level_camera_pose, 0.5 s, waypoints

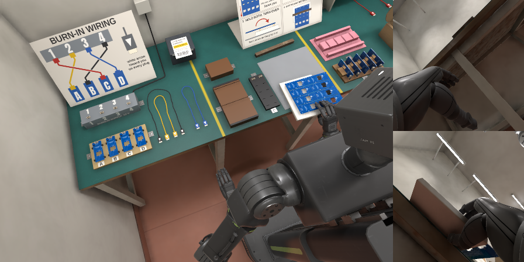R 421 923 512, -32 -3 95, -8 -100 -5, 22, tips 13 21 104, 21 56 105, 3 55 104, -11 55 102, -22 53 91. L 34 1131 271, -27 58 77, 20 82 -54, 79, tips 13 6 104, 18 -85 105, 4 -85 105, -10 -86 102, -23 -84 88. Base. Camera 1738, -8 91 41, 100 9 0
R605731378468497595492400495022t500500500i500500500m500500500r500500500l500500500 L509783318473558577520582446079t500500500i500500500m500500500r500500500l500500500 B500500500

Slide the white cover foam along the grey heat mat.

R606731376468497595492400495044t500490501i497512500m500512501r500513501l499516500 L509783318473558577519582446078t500500501l500499499
